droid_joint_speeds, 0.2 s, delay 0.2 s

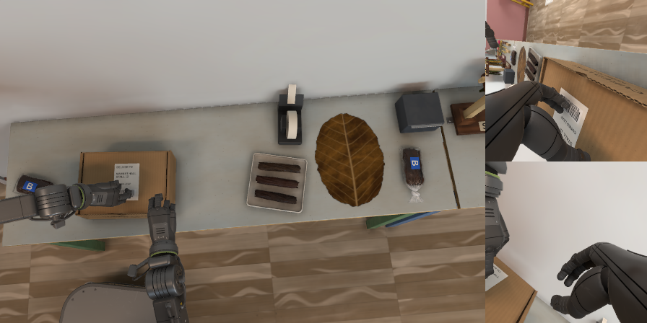R joints -23 36 4 129 23 -26 13, 460 -258 208, 61 16 -78, 76 17 63, 20, tips 12 23 104, 20 55 105, 5 55 105, -8 34 55, -18 33 50. L joints 53 10 -78 86 -139 56 148, 501 -101 116, 50 14 -86, 8 98 20, 63, tips 13 -1 105, 19 -76 105, 6 -77 106, -8 -33 55, -18 -32 50. Torso joints 767. Base. Camera 317 -493 1231, 26 4 -96, 11 -99 -1

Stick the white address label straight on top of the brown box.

[0.00, 0.00, 0.00, -0.01, 0.00, 0.01, 0.00, 0.75, 0.000, 0.000, 0.000, 0.000, 0.000, 0.000, 0.000, 0.000, 0.000, 0.000, 0.000, 0.000, 0.000, 0.000, 0.000, 0.20, -0.14, 0.08, -0.66, 0.43, -0.25, -0.51, 0.21, 0.000, 0.000, 0.000, 0.000, 0.000, 0.000, 0.000, 0.000, 0.000, 0.000, 0.000, 0.000, 0.000, 0.000, 0.000, 0.003, 0.000, 0.000, 0.00]
